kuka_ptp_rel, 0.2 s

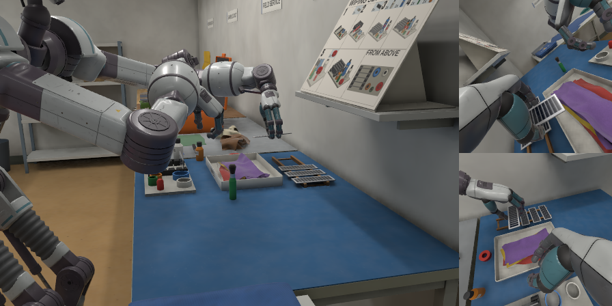R joints 94 4 -74 112 48 -97 120, 533 308 179, -25 51 -83, 90 -20 -39, 28, tips 22 34 153, 30 82 155, 6 82 154. L joints 82 65 -50 81 119 -69 -73, 754 431 138, 14 -19 -97, -26 94 -22, 48, tips 21 -23 153, 30 -92 154, 6 -92 155. Torso joints 419. Base. Camera 847 -1097 455, -16 96 -25, 99 16 -2

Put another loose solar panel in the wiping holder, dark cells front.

R: PTP_REL {A1 -0.49, A2 0.53, A3 2.28, A4 -1.16, A5 2.22, A6 0.12, A7 3.47}
R: GRIP(28.1)
L: PTP_REL {A1 -0.85, A2 1.44, A3 0.71, A4 2.86, A5 1.12, A6 1.74, A7 0.62}
L: GRIP(33.7)
